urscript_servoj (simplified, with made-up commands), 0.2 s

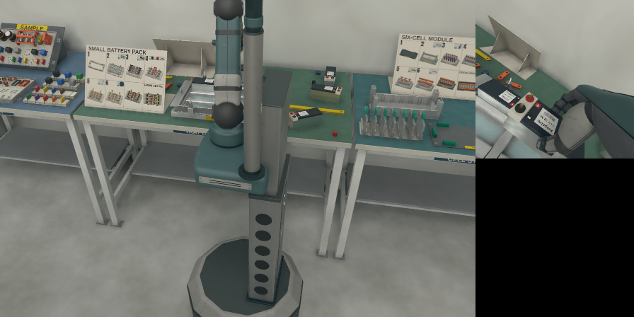R joints 80 16 114 11 14, 175 -532 1072, 14 0 -99, -2 -100 0, 49, tips 15 13 125, 21 77 125, 4 77 126. Torso joints 683. Base. Camera -260 1188 1947, 18 -76 -63, -97 -23 -1
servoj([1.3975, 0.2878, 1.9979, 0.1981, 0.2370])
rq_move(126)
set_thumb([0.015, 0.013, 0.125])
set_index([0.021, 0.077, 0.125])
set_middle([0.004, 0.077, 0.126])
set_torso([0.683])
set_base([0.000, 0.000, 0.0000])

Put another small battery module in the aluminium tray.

servoj([1.3952, 0.2828, 1.9961, 0.2048, 0.2385])
rq_move(167)
set_thumb([0.017, 0.033, 0.122])
set_index([0.021, 0.065, 0.123])
set_middle([0.004, 0.070, 0.124])
set_base([-0.033, 0.000, 0.0263])
